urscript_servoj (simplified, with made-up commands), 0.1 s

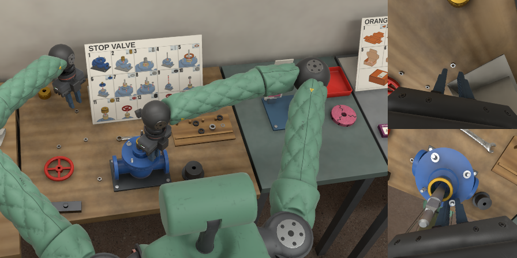R joints 102 33 -97 129 -82 83 60, 540 -11 930, -1 0 -100, 56 -83 0, 14. L joints 98 34 -109 78 -69 80 -107, 899 189 834, -17 -12 -98, 56 -83 0, 25. Torso joints 552. Base. Camera -459 309 2437, 56 -25 -79, -29 -95 10
right: servoj([1.7869, 0.5808, -1.6970, 2.2509, -1.4385, 1.4562, 1.0541])
right: rq_move(223)
left: servoj([1.7092, 0.5856, -1.9079, 1.3565, -1.1968, 1.3905, -1.8601])
left: rq_move(197)
set_torso([0.552])
set_base([0.000, 0.000, 0.0000])

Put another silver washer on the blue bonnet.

right: servoj([1.7803, 0.5810, -1.7017, 2.2523, -1.4496, 1.4521, 1.0563])
right: rq_move(234)
set_base([0.000, 0.000, -0.0001])
